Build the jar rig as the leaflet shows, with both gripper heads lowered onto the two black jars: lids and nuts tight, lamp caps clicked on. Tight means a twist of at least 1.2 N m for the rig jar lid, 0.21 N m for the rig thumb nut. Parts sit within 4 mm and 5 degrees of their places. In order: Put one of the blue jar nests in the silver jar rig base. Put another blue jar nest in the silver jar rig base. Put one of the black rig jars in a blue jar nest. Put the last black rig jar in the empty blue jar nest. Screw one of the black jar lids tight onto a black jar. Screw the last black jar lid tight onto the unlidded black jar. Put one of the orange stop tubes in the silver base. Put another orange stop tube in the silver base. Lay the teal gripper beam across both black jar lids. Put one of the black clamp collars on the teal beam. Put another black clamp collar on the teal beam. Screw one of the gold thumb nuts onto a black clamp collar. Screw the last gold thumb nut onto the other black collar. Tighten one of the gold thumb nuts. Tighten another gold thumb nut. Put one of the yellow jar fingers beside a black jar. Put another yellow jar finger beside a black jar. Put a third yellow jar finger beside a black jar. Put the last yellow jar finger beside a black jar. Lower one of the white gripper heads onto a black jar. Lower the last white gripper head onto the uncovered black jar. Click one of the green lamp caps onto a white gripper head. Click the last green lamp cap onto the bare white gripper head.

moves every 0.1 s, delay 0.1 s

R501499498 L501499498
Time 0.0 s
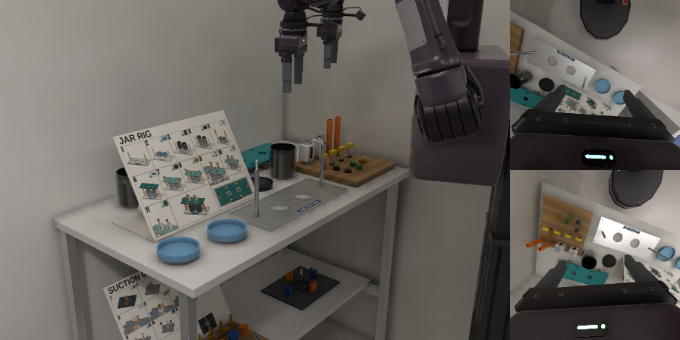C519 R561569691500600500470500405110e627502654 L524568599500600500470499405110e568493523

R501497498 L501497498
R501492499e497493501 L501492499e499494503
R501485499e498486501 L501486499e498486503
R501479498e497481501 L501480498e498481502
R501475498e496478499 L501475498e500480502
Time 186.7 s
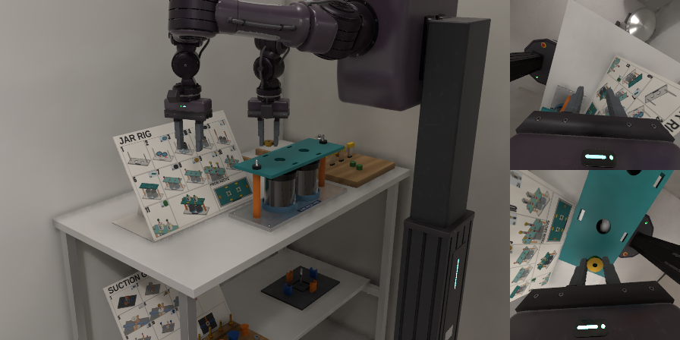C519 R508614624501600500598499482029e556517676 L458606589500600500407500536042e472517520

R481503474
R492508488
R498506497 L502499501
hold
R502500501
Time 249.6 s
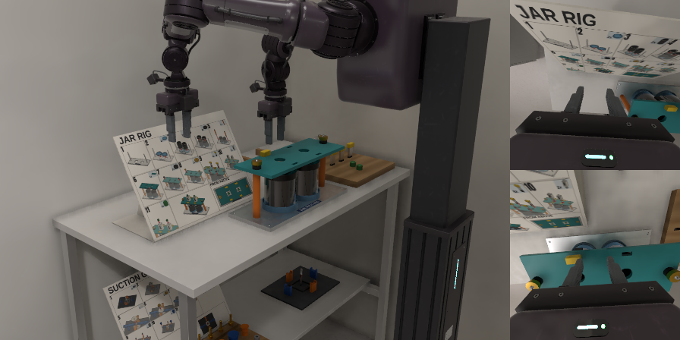C519 R518621660500600500566500575045e572516692 L449606613500600500566500575042e467514545

R533499542e537495519
R533499541500501500500
R534500541
R534500541
R533500542e540505510
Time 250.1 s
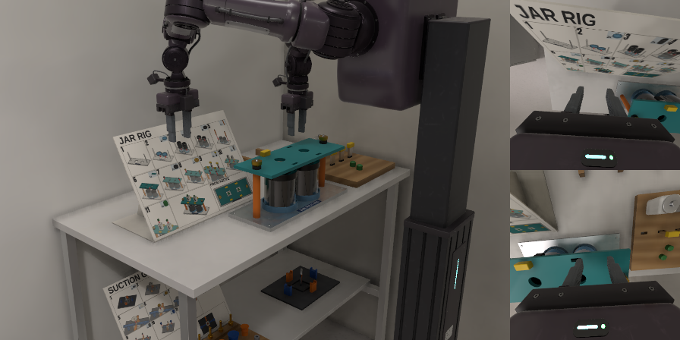C519 R536621683500600500566500575045e595514702 L449606613500600500566500575042e467514544

R533502542e539511508
R533506541e538516506
R533510540e532516503
R532515540e528517501
R531519538e523516500
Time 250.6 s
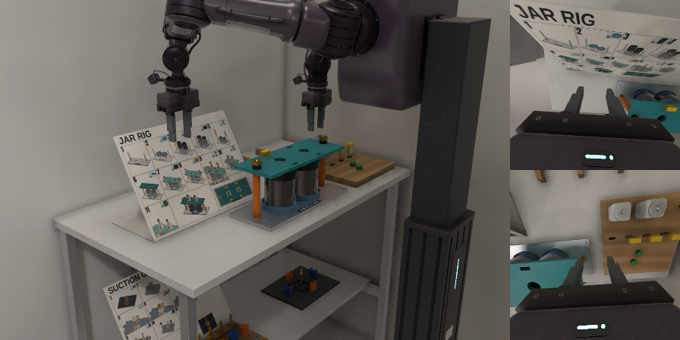C519 R554625706500600499566501575045e618519706 L450606613500600500566500575042e467514544

R529523536
R527525535
R527526533e508517500
R521523526
R513519514
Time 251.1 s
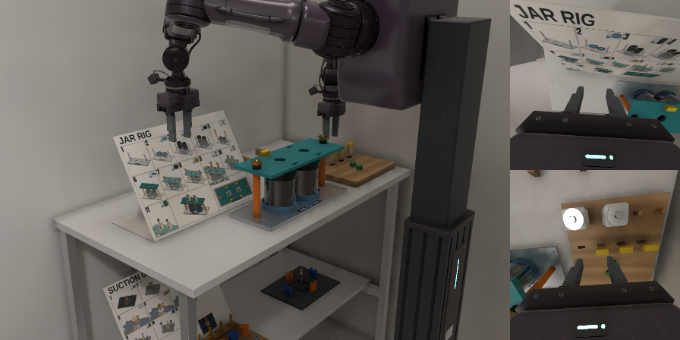C519 R570639726500600499567500575045e629527706 L450606614500600500566500575042e467514545

R504512504
hold
R500499499
hold
hold
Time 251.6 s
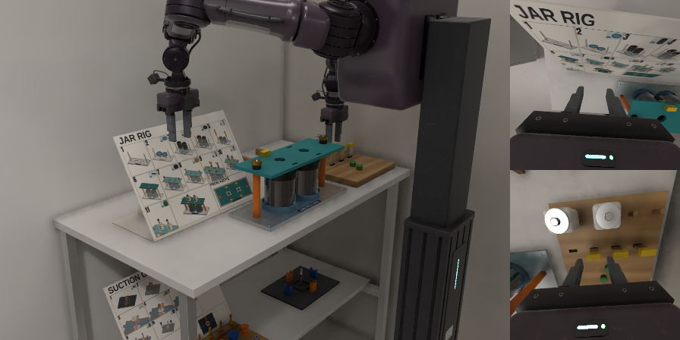C519 R572643728500600500566500575045e628530706 L450606614500600500566500575042e467514545

hold
hold
R500499498
R499499497
hold
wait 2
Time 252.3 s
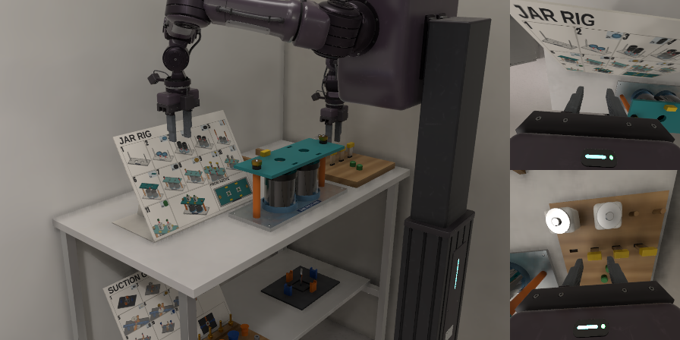C519 R571643728500600500567500575045e628530706 L450606614500600500566500575042e467514545

R501504498
R501509497
R500515497501500500500
R500519497
R501517497
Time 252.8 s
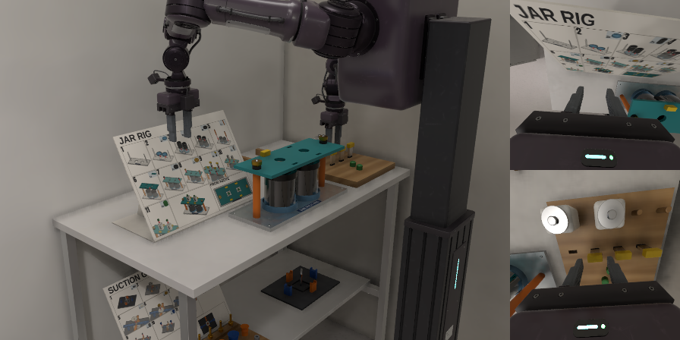C519 R571648728500600500567500575045e627532706 L450606614500600500566500575042e467514545

R501511498
R500505498
hold
hold
R501499499500500500473
hold
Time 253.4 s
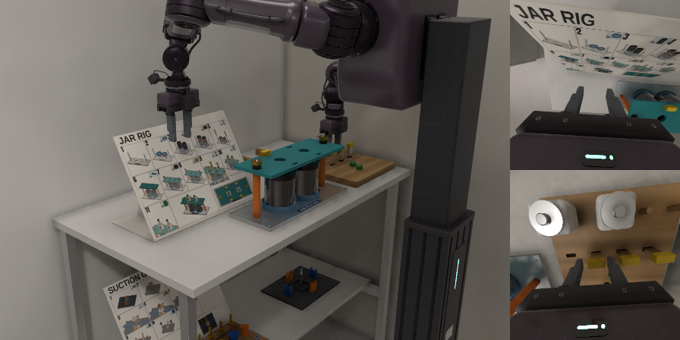C519 R571653727500600500566500575045e625535706 L450606614500600500566500575042e467514545

hold
hold
hold
hold
R500497499
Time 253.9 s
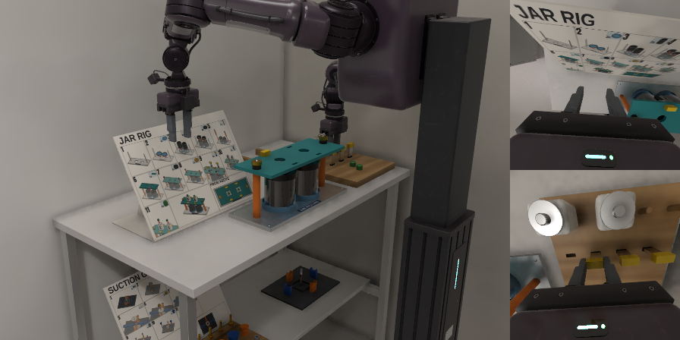C519 R572653727500600500566500575031e625535706 L450606614500600500566500575042e467514545

R500491499
R500482498
R498470492
R494461485
R490459475e505484500
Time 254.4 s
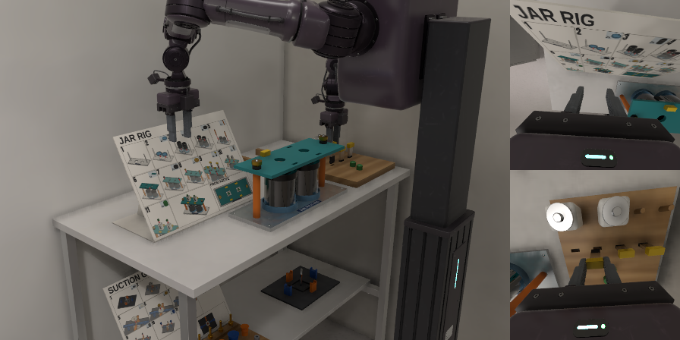C519 R571644725500600501566500575031e628532705 L450606614500600500566500575042e467514545

R487462467
R486464463
R486465463
R485464464
R485463464
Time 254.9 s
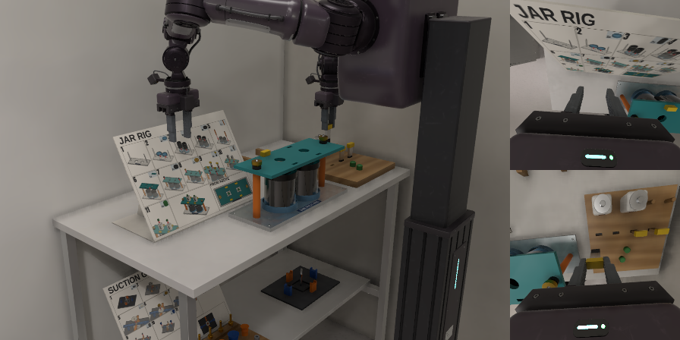C519 R563623707500600501567500575031e631525705 L450606613500600500566500575042e467514545

R486464464e484484501
R486465463e479477500 L501499499
R485467461e473473498
R483471458e470471497
R482478455e464470494
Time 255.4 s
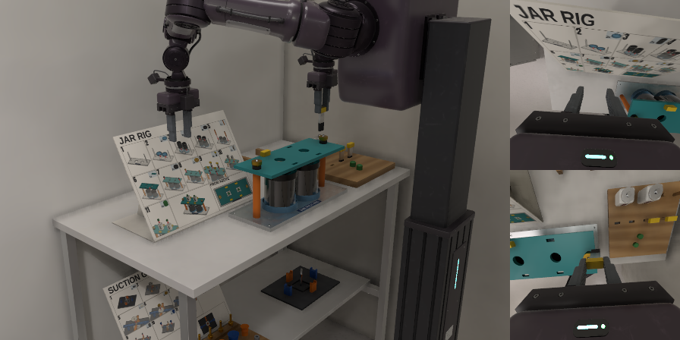C519 R554604687500600501567499575031e623514705 L450606614500600500566500575042e467514545

R481484454e461476493
R481492452e458487493
R481498451e454495491
R481504452e452498488
R481509452
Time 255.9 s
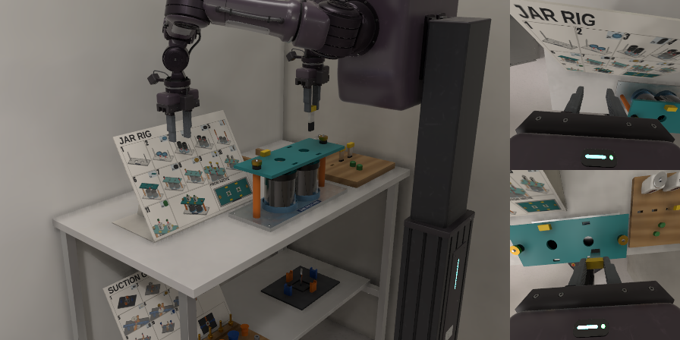C519 R543599661500600501566499575031e601504701 L450606613500600500566500575042e467514545

R482511453
R482511453
R482511454
R484512458
R490513472e473508481
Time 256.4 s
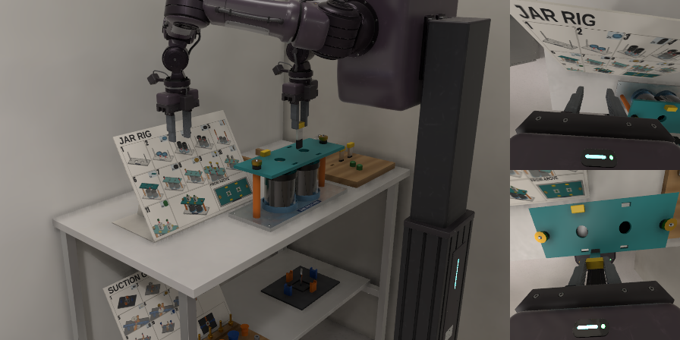C519 R531605635500600501566499575031e574507691 L449606613500600500566500575042e467514545

R496513487
R501508497
hold
hold
hold
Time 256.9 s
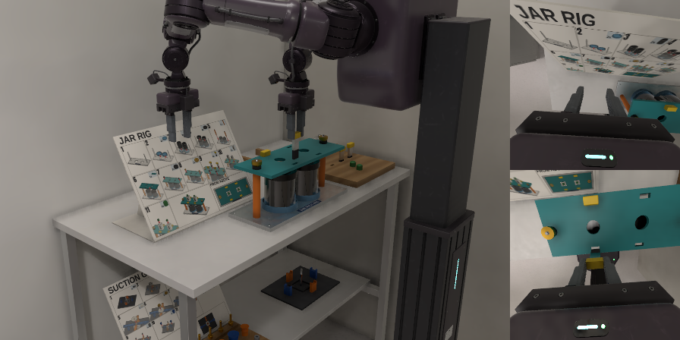C519 R529610630500600500567500575031e566510685 L450606613500600500566500575042e467514545

hold
hold
hold
R502499502
hold
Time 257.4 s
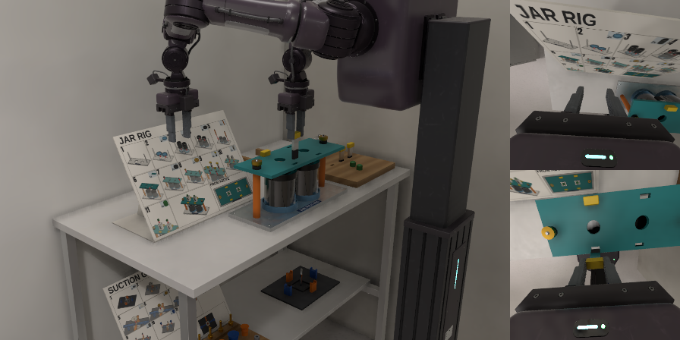C519 R529610630500600500566500575031e566510685 L449606613500600500566500575042e467514545

hold
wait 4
R502500500
hold
hold
R502503499499500501500
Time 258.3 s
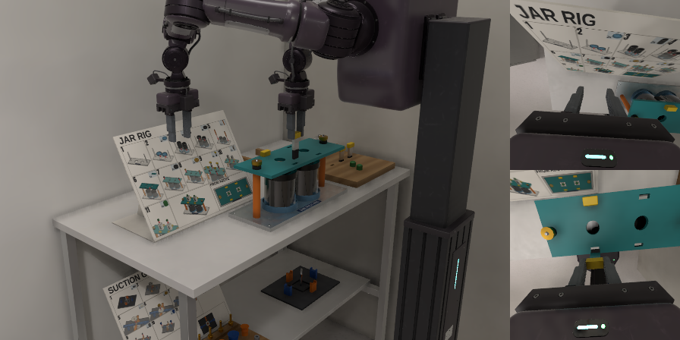C519 R529610630500600500566500575031e566510685 L449606613500600500566500575042e467514545

R502506499
R502507500499499501500
R501507500
R501506500
R501505500
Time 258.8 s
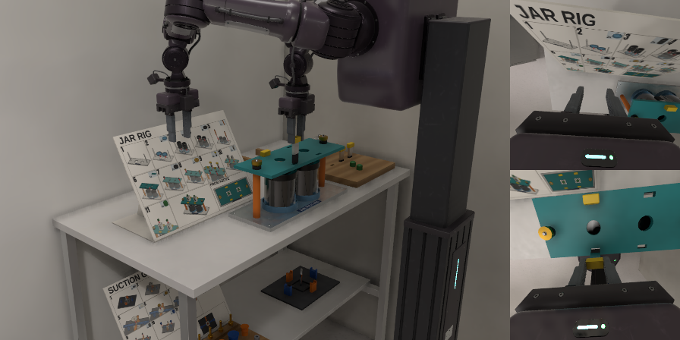C519 R529614630499600499566502575031e566512686 L449606613500600500566500575042e467514545

hold
hold
R502500500
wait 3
R502504500
R502509500
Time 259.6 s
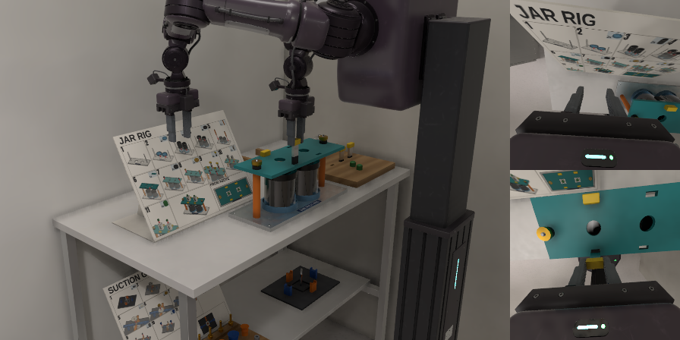C519 R529615630499600499566502575031e566513686 L449606613500600500566500575042e467514545

R502513500
R501514500
R501511500
R501507500
R501503500
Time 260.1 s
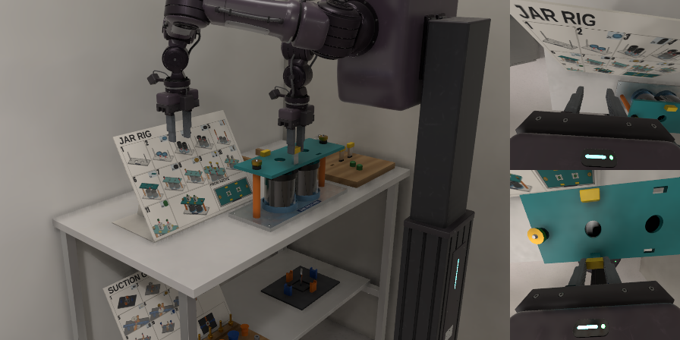C519 R529621630499600499566501575031e565517686 L449606613500600500566500575042e467514545

hold
hold
R502503500
R502508500
R502511500
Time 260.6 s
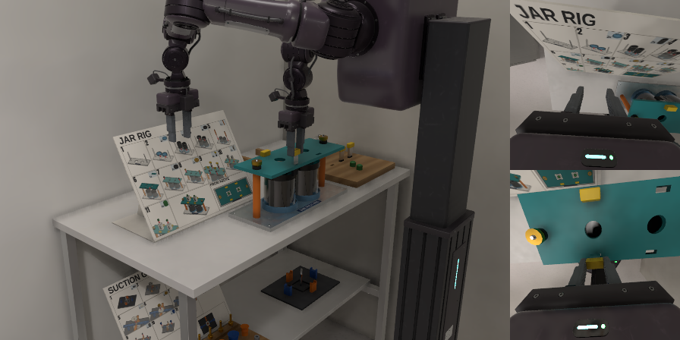C519 R529623630499600499566502575031e564518686 L449606613500600500566500575042e467514545

R501512500
R501510500
R502506500
R502502500
hold
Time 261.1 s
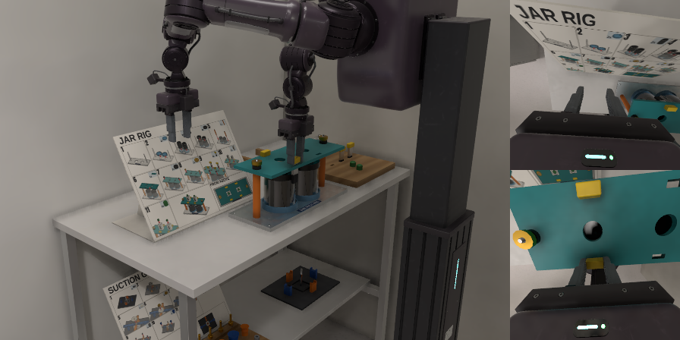C519 R529628630499600499566502575031e563522685 L449606613500600500566500575042e467514545

hold
R501500500500500500514
hold
hold
hold
hold
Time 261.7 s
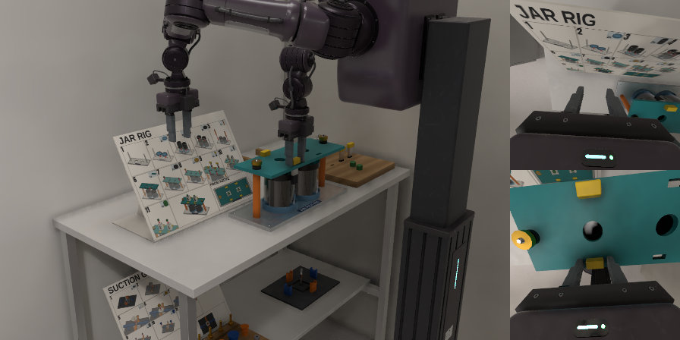C519 R529629630499600499566502575045e563522685 L449606613500600500566500575042e467514545

hold
R502495501
R502488501
R506482510e510485507
R513479524
R518482536
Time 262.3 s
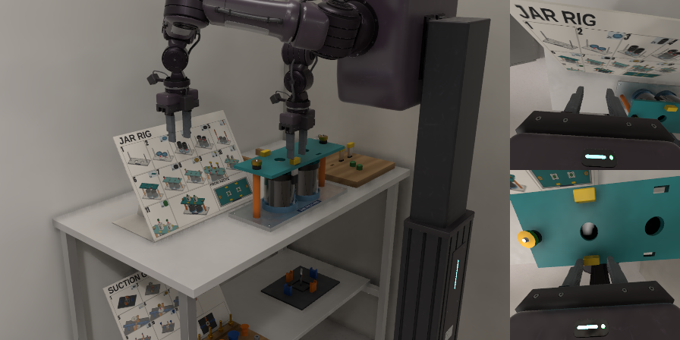C519 R531623633499600499566501575045e565518687 L449606613500600500566500575042e467514545

R522489543
R523493546
R523494546501500499500
R523494546e542491515
R522494546e545492513
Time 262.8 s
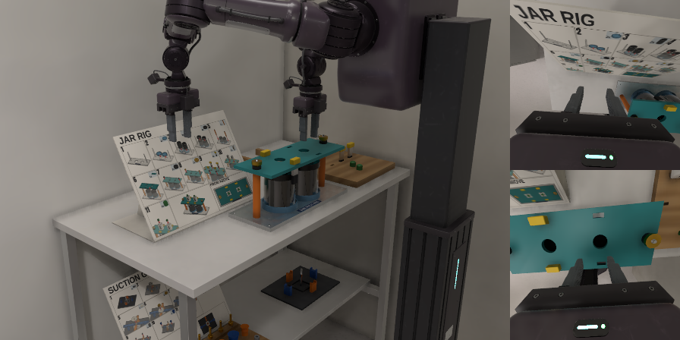C519 R543618657499600499566501575045e588512700 L450606614500600500566500575042e467514545

R523496546
R524500546e548509510
R523503547e547519508
R523506547e541520504
R522509546
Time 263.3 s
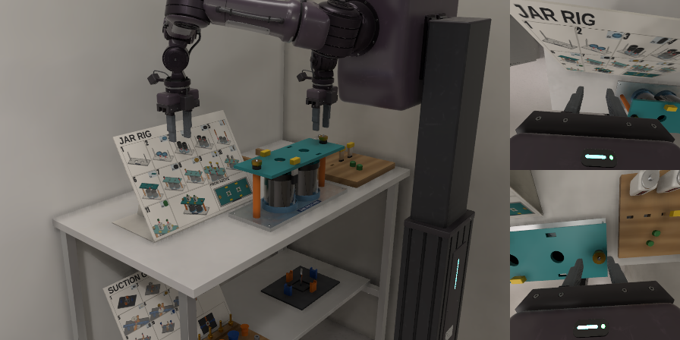C519 R555618683499600499566501575045e616514705 L450606613500600500566500575042e467514545

R521511544e528513499
R521514543e522515498
R521517543e517513498
R521518543501500500500e514515498
R520519542
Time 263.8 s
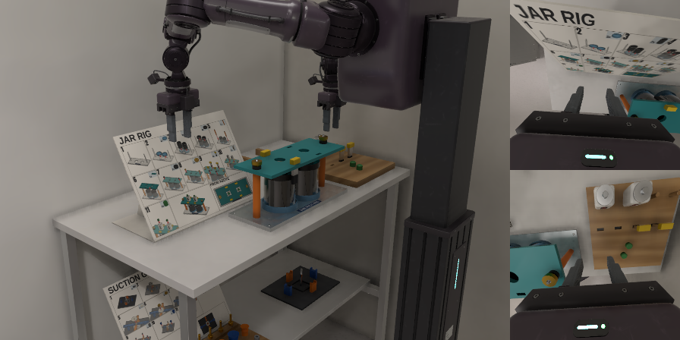C519 R567626708500600499566501575045e632522705 L450606613500600500566500575042e467514545

R521520542
R520519542
R520519541
R519518539
R515517530
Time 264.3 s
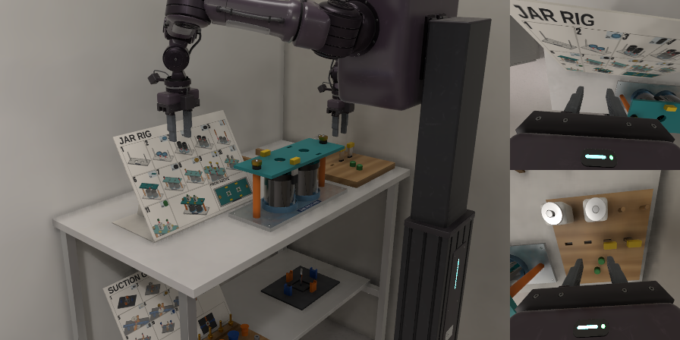C519 R578637732500600499566501575045e636527704 L450606614500600500566500575042e467514545

R508515516e491511502
R503511505
R501504500
hold
hold
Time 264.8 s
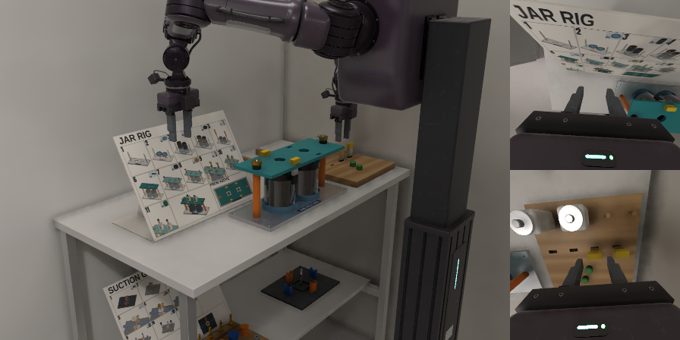C519 R582643739500600500566500575045e633531704 L450606614500600500566500575042e467514545

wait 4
R500499498
hold
hold
hold
R500503498
R501509498
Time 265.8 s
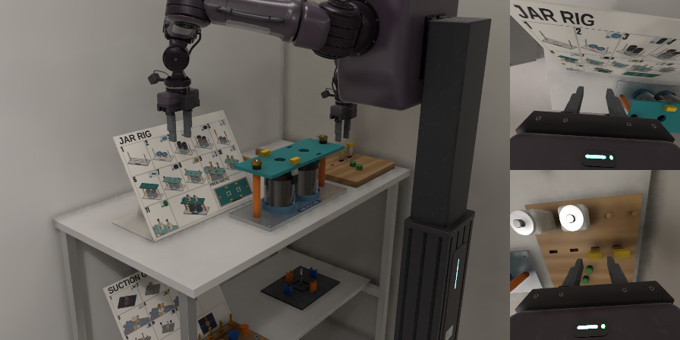C519 R581643739500600500566500575045e633531704 L450606614500600500566500575042e467514545

R501515498
R501519498
R500516498
R500511499
R500505498
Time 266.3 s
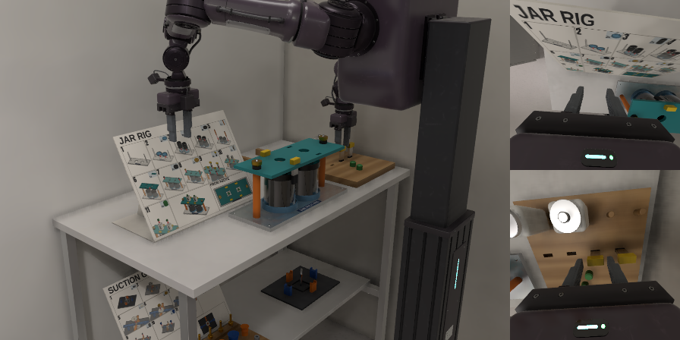C519 R582652738500600500566500575045e630535705 L450606614500600500566500575042e467514545

hold
hold
R501499499
R501499499500500500473
hold
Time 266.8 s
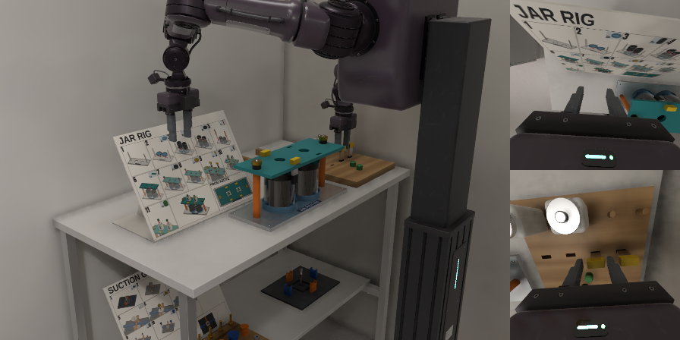C519 R582653738500600500566500575045e629535705 L450606614500600500566500575042e467514545

hold
hold
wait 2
R500498499
R500491499
R499483498
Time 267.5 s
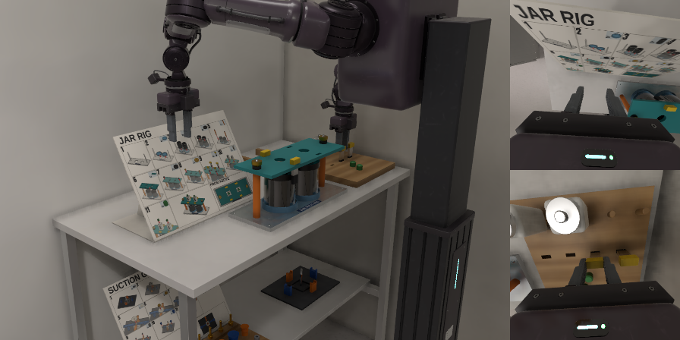C519 R582653738500600500566500575031e629535705 L450606614500600500566500575042e467514545

R496471493
R491462486
R483462477
R478466470e497488502
R476468467
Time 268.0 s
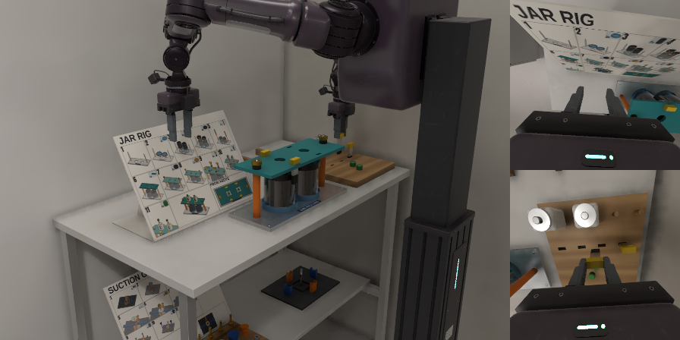C519 R579640735499600500566500575031e635530704 L450606614500600500566500575042e467514545

R476468467
R476469467
R475469467
R474471465
R474474464e473488503
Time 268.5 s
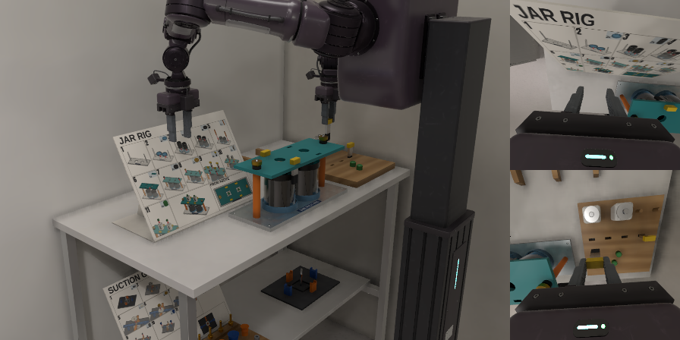C519 R563620715500600500566500575031e632525705 L450606614500600500566500575042e467514545

R472478462e467482502
R471482461e465482501
R471486460e462482499
R471489460e460484497
R470492460500500500500
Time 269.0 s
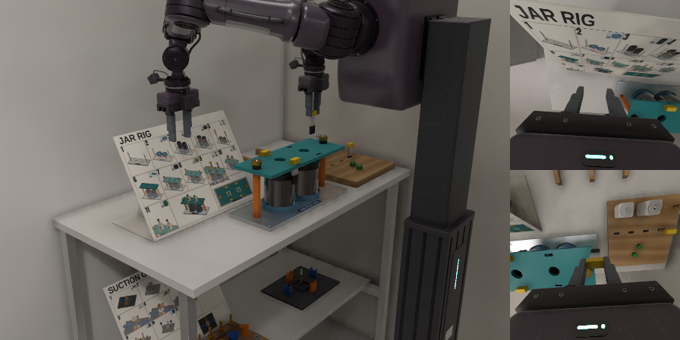C519 R547609695500600500566500575031e616516706 L450606614500600500566500575042e467514545

R470495459e455491492
R471496460e455489488
R474497464e460493487
R483503476e474501492
R493509488e485505496
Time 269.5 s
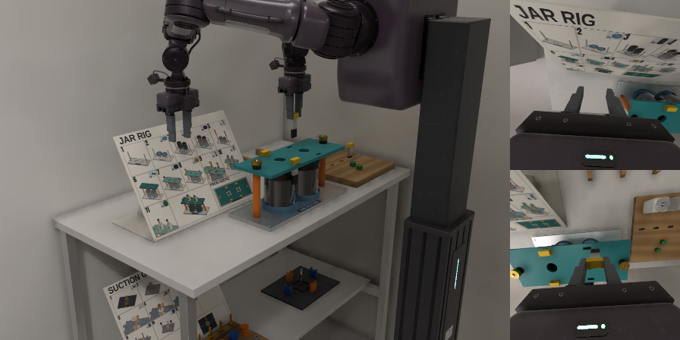C519 R530607674501600500566499575031e593510701 L449606613500600500566500575042e467514545

R499507496
hold
hold
hold
hold
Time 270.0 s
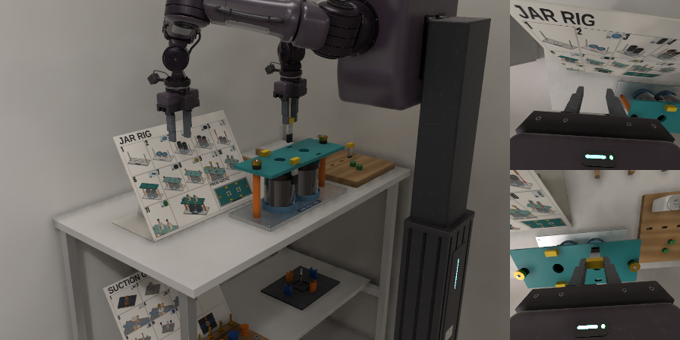C519 R528610671500600500566500575031e590511700 L450606614500600500566500575042e467514545

hold
hold
R502499501
hold
hold
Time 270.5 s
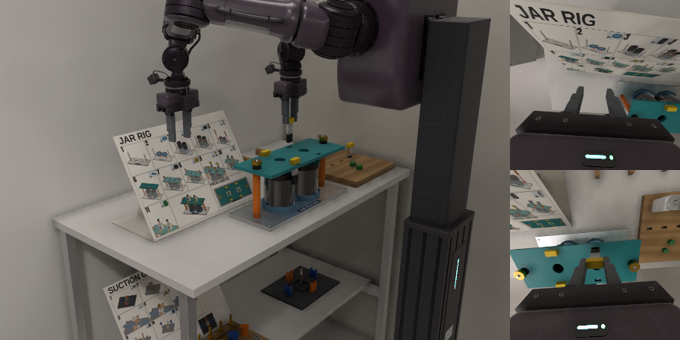C519 R528609671500600500566500575031e590511700 L449606613500600500566500575042e467514545

hold
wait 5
R502504499
R502507499499500501500
R502508499
R502507499
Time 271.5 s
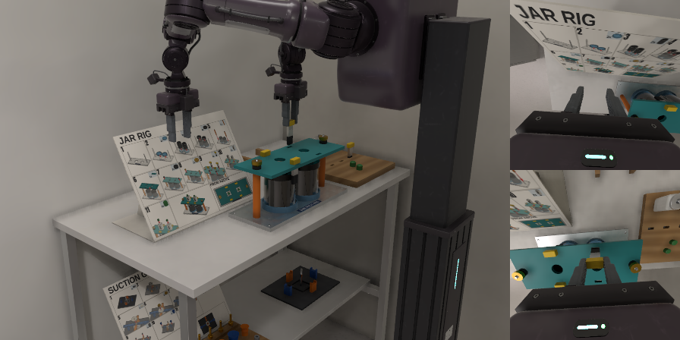C519 R528612671500600499566501575031e590512700 L449606613500600500566500575042e467514545

R501506500
R501505500
hold
R501500499
hold
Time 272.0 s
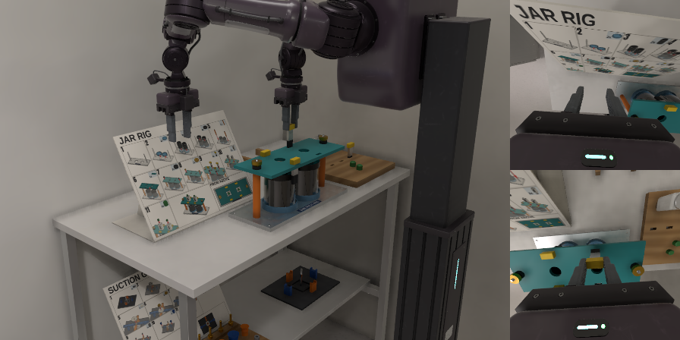C519 R528615671499600499566501575031e590514701 L449606613500600500566500575042e467514545

hold
R502505500
R502512500
R501517500
R501520500
R501521500
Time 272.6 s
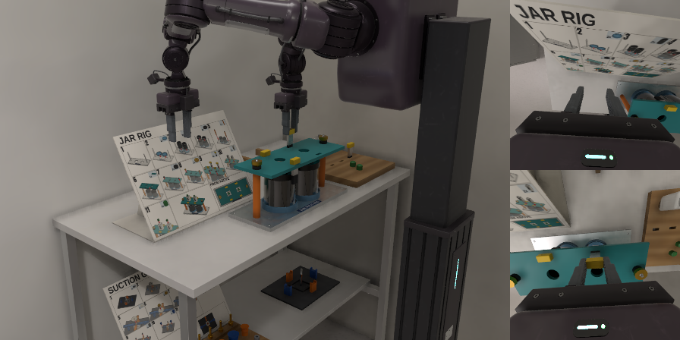C519 R528619671500600499566501575031e588517701 L450606613500600500566500575042e467514545

R501519499
R502514499
R502508500
R502504499
hold
